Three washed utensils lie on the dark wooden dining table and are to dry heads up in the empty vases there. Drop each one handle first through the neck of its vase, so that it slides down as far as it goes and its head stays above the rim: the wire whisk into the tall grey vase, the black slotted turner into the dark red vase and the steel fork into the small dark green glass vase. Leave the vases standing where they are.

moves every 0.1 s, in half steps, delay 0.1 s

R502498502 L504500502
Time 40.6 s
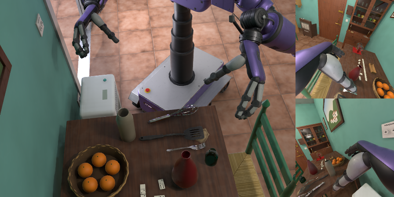C551 R418787571550551429432472432168t526482716i537682718m507683719r478684713l451681680e385842737 L560762459434565462447495584168t526518716i537318718m507317719r478316713l451319680e683789544

Li499500500m500503500
Li496500500m500534497r500518502l500504502
Li493500499m501577474r501572489l503539511
Li492500499m503592433r503602448l510593492
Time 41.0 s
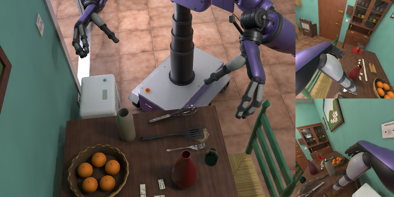C551 R418787571550551429432472432168t526482716i537682718m507683719r478684713l451681680e385842737 L560762459434565462447495585163t526519716i534318718m507342718r478330714l451324682e683789544

Li494499499m503564426r504584408l513604443
Lm503525450r503536421l508563421
Li499500500r501505461l502515441
Lm500501490l501499479
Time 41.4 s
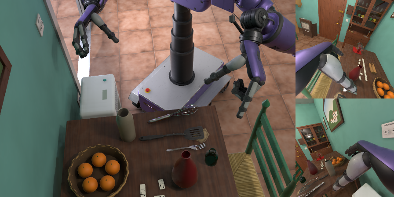C551 R418787571550551429432472432168t526482716i537682718m507683719r478684713l451681680e385842737 L560762459434565462447495584122t526519716i527317717m511424639r482430621l463435620e683789544

Lm500500492r501500497
Ll501500497
Ll501500497
L502496502t500495501i500513502l500498496
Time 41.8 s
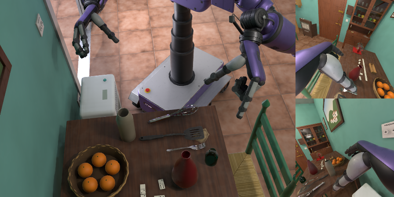C551 R418787571550551429432472432168t526482716i537682718m507683719r478684713l451681680e385842737 L560762459434565462447495584122t526519716i527317717m511424630r483430616l463433608e683789544

L504494504t500488501i500519502
L506494504t500487501i500516501
Lt500487500i500512500
Lt500487500i500513500
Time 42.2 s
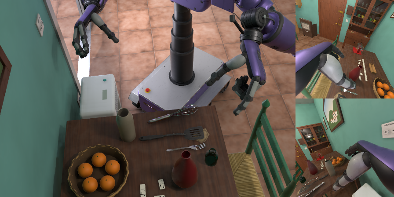C551 R418787571550551429432472432168t526482716i537682718m507683719r478684713l451681680e385842737 L560762460434565462447495584099t527505718i527337719m511424630r483430616l463432605e683789544

Lt500487500i500513500
Lt500487500i500512500
Lt500488500i500513500
Lt500489500i500512500
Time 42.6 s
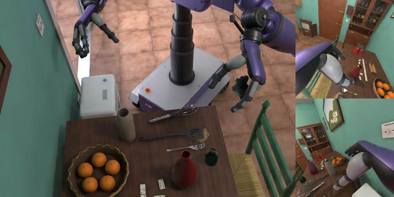C551 R418787571550551429432472432168t526482716i537682718m507683719r478684713l451681680e385842737 L560762460434565462447495584074t527489718i527354719m511424630r483430616l463432605e683789544

L504496504t500489500i500512500
L503494506t500489500i500512494
Lt500489500i500512488
Lt500490499i502512480
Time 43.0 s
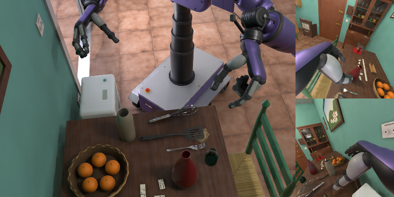C551 R418787571550551429432472432168t526482716i537682718m507683719r478684713l451681680e385842737 L561761460434565462447495584051t527475718i527372715m511424630r483430616l463432605e683789544

Lt500490492i502510485
Lt500490487i501503492
Lt500493486i500503498
Lt501492488i500502500
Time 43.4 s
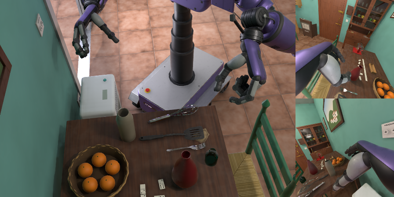C551 R418787571550551429432472432168t526482716i537682718m507683719r478684713l451681680e385842737 L561761460434565462447495584031t527461707i529382698m511424630r483430616l463432605e683789544

R502496502 L502496502t502489496i501505499m500500499r500499499l500500498
R502490502e505494490 L502488502t501500499i500501500m500500501r500499500l500500499e491484483
R502478502e511486489 L504478502t501500496m500500501e478488480
R502464502e511474489 L504464502t500500495l501500501e476482480
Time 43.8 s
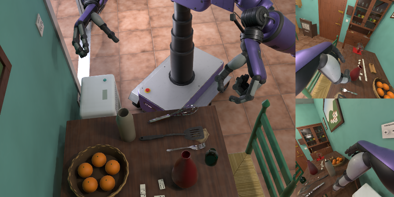C551 R418786571550550429432472432168t526482716i537682718m507683719r478684713l451681680e385841736 L561760460434565462447495584024t528454700i529385697m511424630r483429615l462432604e682790543

R502456502e509464487 L502456504t501496496e476470480
R502448502e505458482 L500448504t500495500i501507498m500500498r500500498l501500499e474462478
R502444502e504458480 L502444502t500503501i500501500m500500499r499500500l500500499e474458476
R502446502e503458482 L502446502t500500501i500499500m500500501l500500501e478460478
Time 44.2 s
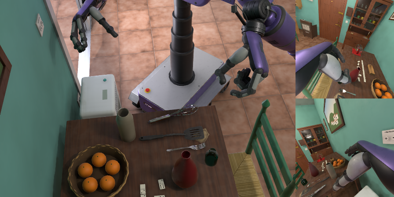C551 R418776571550550429432472432168t526482716i537682718m507683719r478684713l451681680e388835735 L561750460434565462447495584019t529451696i530388697m511424629r483429615l463432604e676788541

R502454502e503458488 L502452502t500500499i499497501r500500501l500500501e481462484
R502458502e505460492 L502456502t500498499e483464489
R502456502e504460494 L502458502e481466488
R502456502e505458492 L502456502e481466488
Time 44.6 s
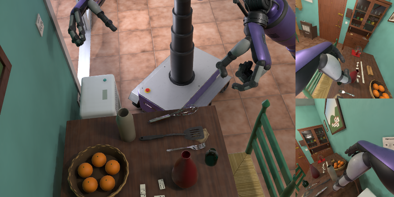C551 R418766571550551430432472432168t526482716i537682718m507683719r478684713l451681680e389826733 L561740460434565462447495585021t529451695i529385698m511424630r483429616l463432604e671782539

R502456500e505458492 L502454504e481464488
R502458502e504458494 L502458504e481464490
R502456502e505458492 L502456502e479464488
R502456502e505460490 L502454502e477466486
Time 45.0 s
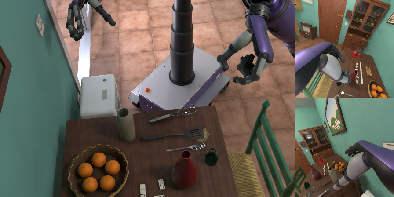C551 R418757571550551430432472432168t526482716i537682718m507683719r478684713l451681680e391817734 L561731460434565462447495585021t529451695i529385698m511424630r483429616l463432604e667776538

R502456500e503460490 L502456502e475468486
R502458502e503460490 L502458502e473470488
R502458502e505460490 L502458502e469472487
R502462502e509462493 L502462502e465478491
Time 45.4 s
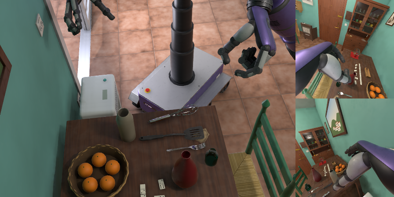C551 R418747571550551430432472432168t526482716i537682718m507683719r478684713l451681680e392808733 L561721460434565462447495585021t529451695i529385698m511424630r483429616l463432604e662771537

R502472502e512464499 L502470502e464486497
R502484502e510480497 L502482502e462500495
Le467508491
L500500502
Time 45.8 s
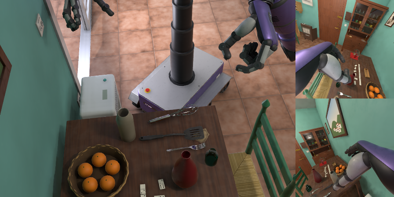C551 R418743571550551430433472432168t526481716i537682718m507683719r478684713l451681680e395801734 L561716460434565463447495585021t529451695i529385698m511424630r483429616l463432604e655769538

hold
hold
hold
hold
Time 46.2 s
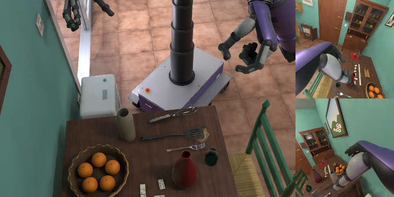C551 R418742571550551429432472432168t526481716i537682718m507683719r478684713l451681680e395802734 L561716460434565462447495585021t529451695i529385698m511424630r483429616l463432604e654770538

L502502500
L500508498500500500500
L496516496e486504497
L495524494502498498500e480512496
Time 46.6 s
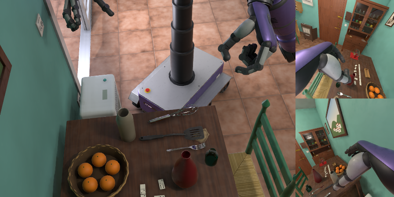C551 R418742571550551429432472432168t526481716i537682718m507683719r478684713l451681680e395802734 L560718459434565462447495585021t529451695i529385698m511424630r483429616l463432604e654771538

L491534489502498496500e478518500
L489542489500498496500e475522506
L487552489502496496500e471530510
L483560487502496494500e467534513
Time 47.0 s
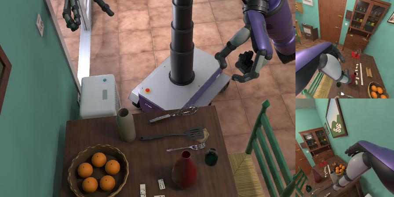C551 R418743571550551429432472432168t526481716i537682718m507683719r478684713l451681680e395802734 L558727457437568463446495584021t529451695i529385698m511424630r483429616l463432604e650775540

L479568486502498494500e464536517
L477574490503498492500e462542521
L476582494503496492500e456544524
L472588496503496490500e452548528
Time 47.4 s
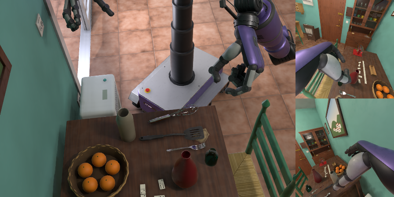C551 R418742571550551429432472432168t526482716i537682718m507683719r478684713l451681680e395802734 L553743453441572464444496583021t529451695i529385698m511424630r483429616l463432604e645784546

L468594501501498488500e449550532
L463596507501498488500e447550536
L463600513503498486500e442550541
L460600519503500486500e440548545
